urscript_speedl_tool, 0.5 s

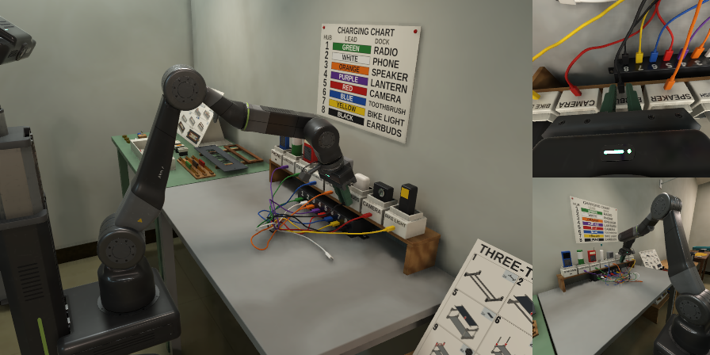R 234 486 1107, 38 90 20, -47 0 88, 17. Base. Camera 610, 0 36 93, 100 -1 0

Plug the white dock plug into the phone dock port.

speedl(in_tool([0.022, -0.007, -0.051, 0.05, 0.01, 0.11]), a=5)
rq_move(206)
set_base([-0.001, 0.000, -0.001])
